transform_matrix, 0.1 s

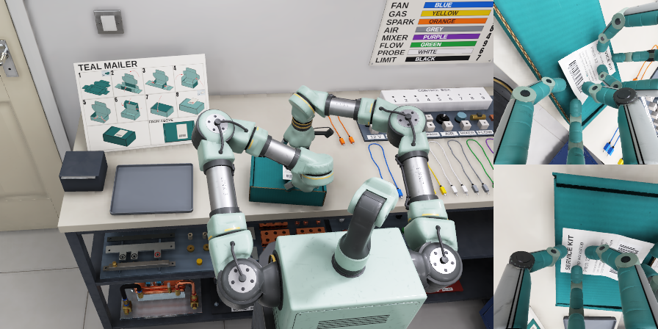R 555 -20 908, 3 0 -100, -82 57 -3, 28, tips 0 -22 146, 18 13 146, -18 12 146. L 459 -15 921, 59 -3 -81, 81 -4 59, 25, tips 0 18 147, 22 -11 147, -16 -9 147. Base. Camera -453 302 1977, 68 -11 -73, -12 -99 4
right matrix: -0.565 -0.825 0.032 0.555 -0.825 0.565 -0.004 -0.020 -0.015 -0.028 -0.999 0.908; gripper: 0.028; thumb: 0.000 -0.022 0.146; index: 0.018 0.013 0.146; middle: -0.018 0.012 0.146
left matrix: 0.052 0.809 0.585 0.459 0.999 -0.043 -0.029 -0.015 0.002 0.586 -0.810 0.921; gripper: 0.025; thumb: 0.000 0.018 0.147; index: 0.022 -0.011 0.147; middle: -0.016 -0.009 0.147
base: 0.000 0.000 0.000

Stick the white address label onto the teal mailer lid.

right matrix: -0.565 -0.824 0.033 0.556 -0.825 0.565 -0.007 -0.022 -0.013 -0.032 -0.999 0.902; gripper: 0.031; thumb: 0.000 -0.023 0.147; index: 0.021 0.010 0.147; middle: -0.021 0.010 0.147
left matrix: 0.052 0.870 0.491 0.434 0.999 -0.044 -0.027 -0.013 -0.002 0.492 -0.871 0.927; gripper: 0.023; thumb: 0.000 0.018 0.146; index: 0.017 -0.010 0.146
